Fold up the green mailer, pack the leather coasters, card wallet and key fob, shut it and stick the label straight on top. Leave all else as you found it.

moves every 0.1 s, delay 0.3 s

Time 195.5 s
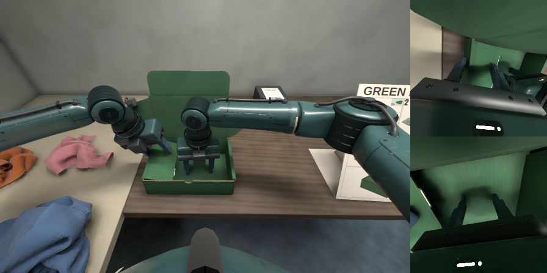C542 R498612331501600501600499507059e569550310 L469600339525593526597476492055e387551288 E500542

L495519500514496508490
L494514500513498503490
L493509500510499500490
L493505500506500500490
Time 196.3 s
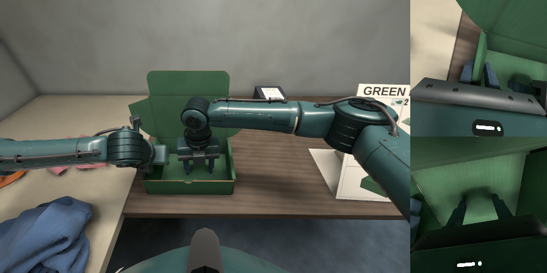C542 R497612331500600501600499507059e569550310 L465607339502582557600499498024e391554291 E500542

L493503500499499503491
L494504500498499503492
L495504500498499503493
L497504500498499503495
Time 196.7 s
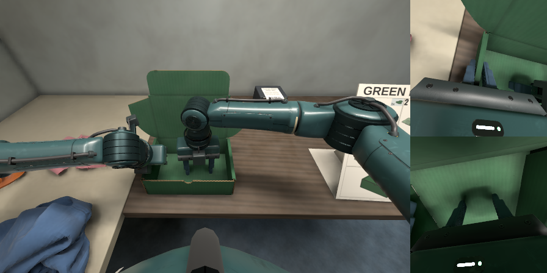C542 R497612331500600501600499507059e569550310 L464606339503581558600498499015e389554289 E500542

L497504500499499502495
L497504500499499502495
hold
L498504500499499501509
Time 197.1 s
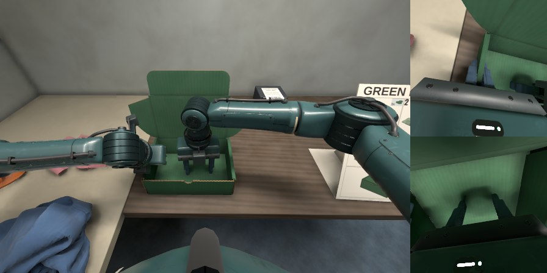C542 R497612331501600501600499507059e569550310 L463606339501581558600500499009e389554289 E500542

L499506500e501498502
L500508500
L500510500499499500500
L500514500
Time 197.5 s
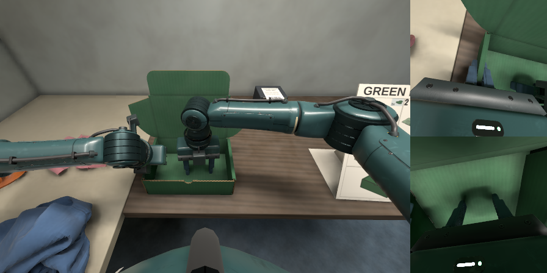C542 R498612331501600501600499507059e569550310 L463606339500581558600501499009e390554290 E500542

L500516500
L500517500
L500518500
L500520501
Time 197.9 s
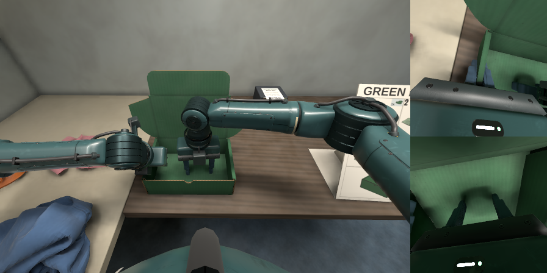C542 R498612331501600501600499507059e569550310 L463608339500581558600500499010e390554290 E500542

L500520501
hold
hold
L500509501
